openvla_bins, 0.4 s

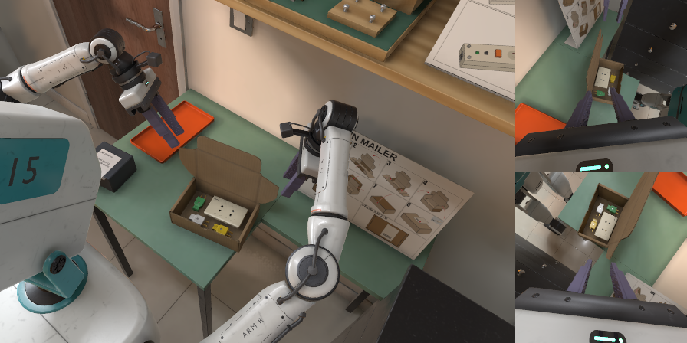R 77 31 897, -31 52 79, 14 -80 58, 44. L -211 -91 910, 44 69 57, -5 66 -75, 44. Base. Camera 955, 9 -61 -79

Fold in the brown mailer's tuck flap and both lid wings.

114 119 154 110 155 166 88 153 108 143 140 199 144 88 128 128 128
